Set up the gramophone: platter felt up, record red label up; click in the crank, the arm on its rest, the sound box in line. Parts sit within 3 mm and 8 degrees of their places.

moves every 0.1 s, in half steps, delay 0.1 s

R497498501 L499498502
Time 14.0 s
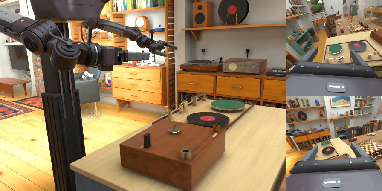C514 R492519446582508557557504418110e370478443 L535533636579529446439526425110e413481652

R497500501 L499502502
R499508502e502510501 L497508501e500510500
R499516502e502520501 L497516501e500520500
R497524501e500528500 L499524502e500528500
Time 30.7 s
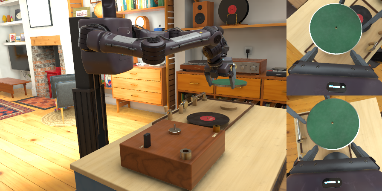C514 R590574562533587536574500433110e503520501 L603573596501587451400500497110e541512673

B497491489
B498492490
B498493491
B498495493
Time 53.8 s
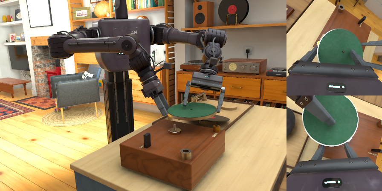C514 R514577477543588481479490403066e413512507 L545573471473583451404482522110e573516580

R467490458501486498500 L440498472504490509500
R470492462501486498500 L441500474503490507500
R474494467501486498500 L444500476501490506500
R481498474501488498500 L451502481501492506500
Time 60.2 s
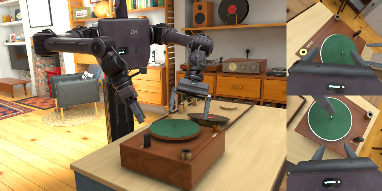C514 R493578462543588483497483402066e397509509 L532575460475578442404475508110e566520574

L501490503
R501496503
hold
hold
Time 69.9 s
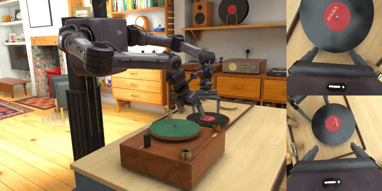C514 R547595522538587532564500423110e458522462 L571610563497597476401500515110e544522644

R497516501 L497496501485500502500
R499526502 L498494503476500504500
R501532503 L498490503469500504500
R501534503501500498500 L498492503472500504500
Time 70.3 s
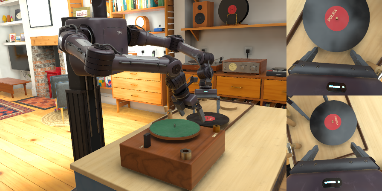C514 R548600523538587532564500423110e458524462 L571610563495593463401500515110e541522650

R501534503 L499494502477500502500
R499534502 L499498497487500501500
R500528500 L498500496
R503518502 L495500492
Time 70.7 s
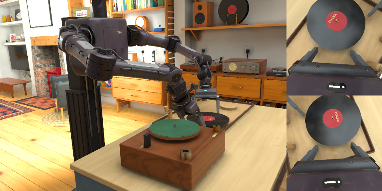C514 R548608523539587532564500423110e459528464 L571609564493587451401501515110e538523657

R506506506 L495500490
R508500510 L496498488
R508498510 L495498485
R505498508 L496498488
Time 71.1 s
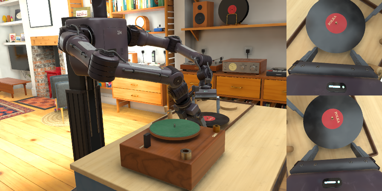C514 R550610525539586532564500423110e460529466 L571609561493587451401500515110e538523656

R504496505 L495498492
R501492506 L494494494
R498488506 L494490494
R498482506 L494482494
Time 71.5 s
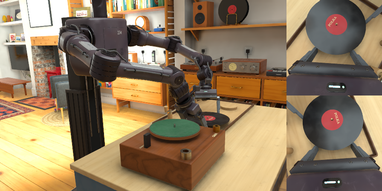C514 R551609525539587531563500423110e461529467 L571609561494587451401500514110e538523655

R500474504 L493474496
R500460504 L493460496
R498452506 L493452496
R498454506 L493454496
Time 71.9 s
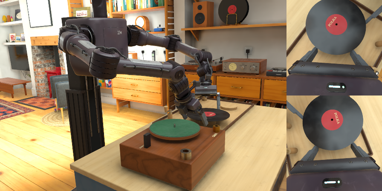C514 R551603525539587531563500423110e461527466 L571603560494587451401501514110e538522656

R500462504 L494464494
R500478504 L494478494
R500490504
hold
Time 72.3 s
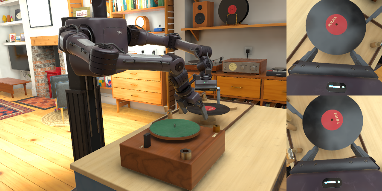C514 R551597525539587531563500422110e461524465 L571597560494587451401501514110e538519657

hold
R496492502 L491492492
R494488498 L489488488
R491480492 L486480482
R487474487 L483474478
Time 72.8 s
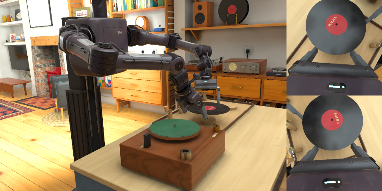C514 R551596524539587531563500422110e461523464 L570596560494587451401500513110e538519657

R484468480 L478468472
R479464473 L473464464
R475460465 L468460456497502501500
R472458459501496498500 L465458450e516490470
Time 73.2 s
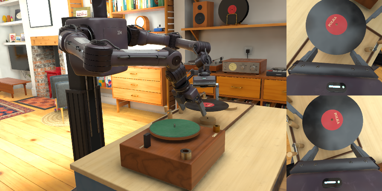C514 R547590519539587531563500423110e456520460 L567590555494587451401501513110e540518655

R469458455 L463460446500502500500
R469462452 L461462445500502500500
R465470450 L459468441
R465474447500496500500 L457474440499500502500
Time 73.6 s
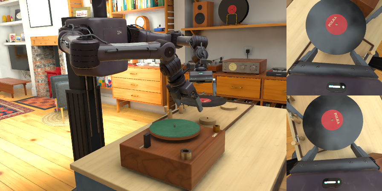C514 R541582509539587532564499423110e447516455 L560582544494587451401501512110e543517649

R464478444e454482483 L457478437
R462484443503496499500e453486485 L457484437
R462490443e454492487 L457490437498502499500
R462494443501496498500e457492489 L455494436498500499500
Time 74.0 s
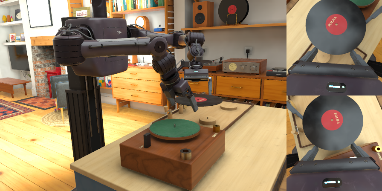C514 R533578496538587532565500424110e436512451 L552578531495587451401500511110e546517639

R462496443 L455496436
R462496443 L456496435
R461498442500496500500 L456496435499500502500
R462498441 L453496435
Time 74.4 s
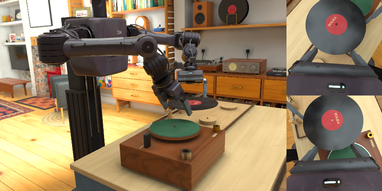C514 R525578482538586533566500425110e425511449 L544578518496587451401501510110e548518626

R462498443 L455496436
R462496443 L457496437498500499500
R464498444500496500500 L457496437
R463500446 L457498440
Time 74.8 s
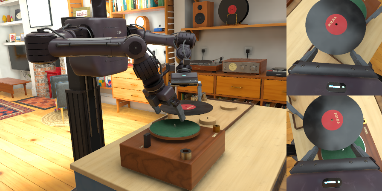C514 R517577468537587534567500426110e417510448 L535577504496587451400500508110e548519611

R467500451 L460500444
R469504455 L464502449
R474506462499498497500 L468506456497500501500
R479508470 L473508464
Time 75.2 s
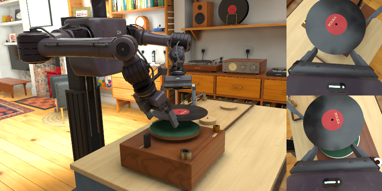C514 R509578455536587534568500427110e411509448 L527578491497587451400501508110e545519598

R483510478500498500500 L478510472
R486512484 L483512478
R491512492 L487512483500502500500
R493510496 L489508488
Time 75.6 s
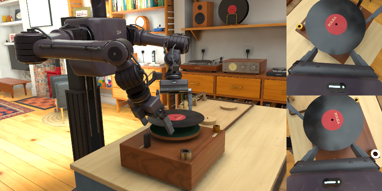C514 R506581448536587534568500427110e410510448 L523581485497587450400500507110e542520592

R494506498 L491504492
R497504501 L493504493
R498502503 L493502496
R498502506 L494500498
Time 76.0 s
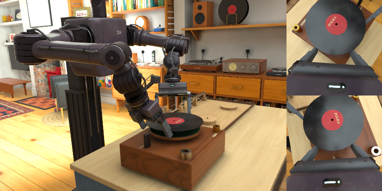C514 R504583446537587534568500427110e409510449 L522583483497587451400500507110e541521589

R498500506
L496498500
hold
hold
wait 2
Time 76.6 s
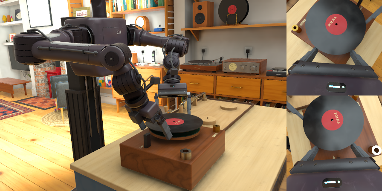C514 R504584446537587534568500427110e409510449 L521584482497587451400501507110e541521589

hold
R504498509 L499498502
R504500512 L500500504
R504500512 L500500504
R503502511 L500502504
R502506508 L499506502
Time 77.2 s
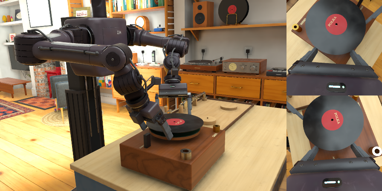C514 R505584447537587534568500427110e409510449 L522584483497587451400501507110e541521590

R500508507 L497510501
R500510507 L496512500
R500512507 L494512501
R500510507 L494508501
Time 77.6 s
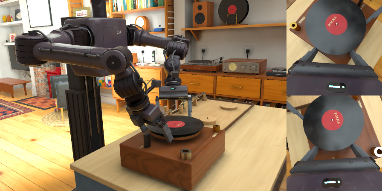C514 R505587447536587534568500427110e410511449 L522587483497587451400501507110e541522590

R500506507 L497506501
R500502507
hold
hold
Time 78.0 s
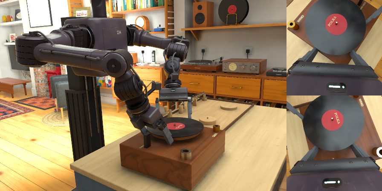C514 R505588447537587534568500427110e410511449 L522588483497587451400500507110e541523590

R498498506 L498498503
R498498503 L497498505
R496496502 L499498509
R494496498 L501496510
R490496494 L500498514
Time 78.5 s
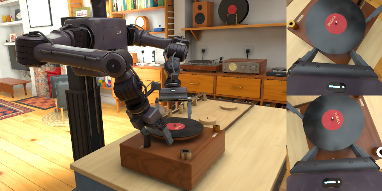C514 R505588447536587534569500427110e410511449 L522588484496587450400500508110e541523591

R488498493 L501498517
R488498493 L501498517
R492498495 L500498514
R494498498
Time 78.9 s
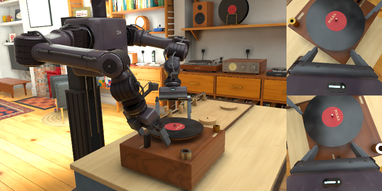C514 R502588444536586534569500427110e409511449 L522588486496587450400500508110e542523593

hold
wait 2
R501498503
L500498504
L500498507
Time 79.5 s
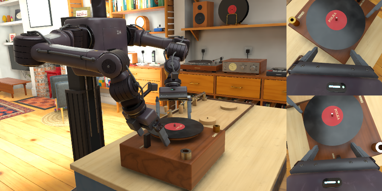C514 R502588444536586535569500427110e409511449 L522588487496587450400500508110e542524594

hold
hold
hold
R499490502 L501490503
R497480501 L500480504
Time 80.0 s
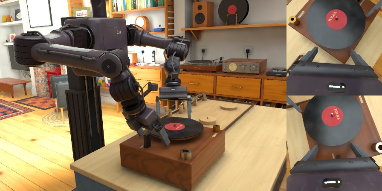C514 R502588444536587535569500427110e409511449 L523588487496587450400500508110e542524594

R494466501 L500466507
R494456506500500500497 L503456511
R498454518 L509452523500498500500
R503460533499498502479 L521454534497496501500
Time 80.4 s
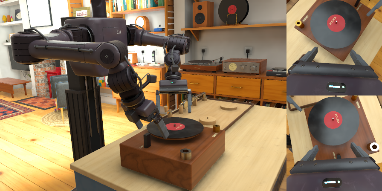C514 R501580444537586534569500427110e407510449 L523580489496587450400500508110e543521595

R509474557496496502500 L534464547497496501500
R513488577495496504461e508492498 L547474560497494501500
R515498592497496505500 L556482573497492501500
R517502601495496504467 L561488579496492500500
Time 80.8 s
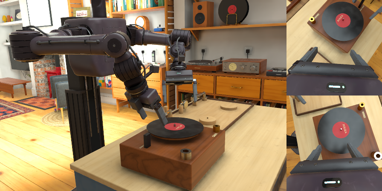C514 R504576458534588533570500429080e407508449 L532573500499586448400500503110e547518606

R518504603495496504500 L563490580496492500500
R518504603494496506482 L563490580497490501500
R519502602494496506500 L564490578497490501500
R519502602494494506500 L564492578496490500500
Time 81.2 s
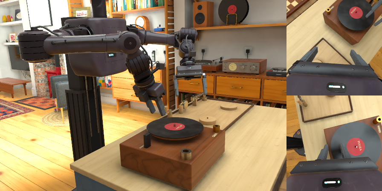C514 R508577480529591530572500431040e413509448 L546571518502584446400500496110e548518626

R518502603494494506500 L564490578496488500500
R518502603494496506500e580498508 L563490580496488500500e480486577
R518500603494496506500 L563488580496490500500
R519500602494494506500 L563488580496490500500
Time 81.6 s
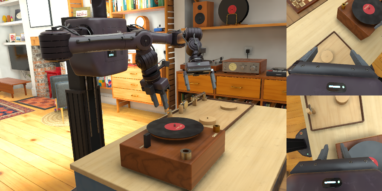C514 R512578503524593527575500434040e428509449 L561569535507582443401500488110e544516645

R517500601495494504500 L564492578496490500500
R517502601495496504500e597486537 L564490578497490498500
R516508598495496504500e598476547 L562490577497488498500e487496525
R516516595493496503500e595488555 L562490577496488500500e474490541
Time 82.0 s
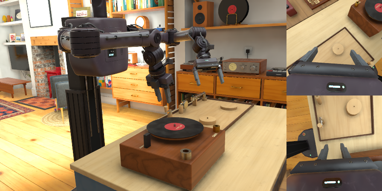C514 R517579525519595524577500437040e449508455 L576567552512580442402501480110e538514660

R515526585495496504500e587506557 L561490579494490498500
R512534578495496504500 L562488577497490498500
R510534567496496502500 L557490571498492499500
R507532556 L553490566497492498500
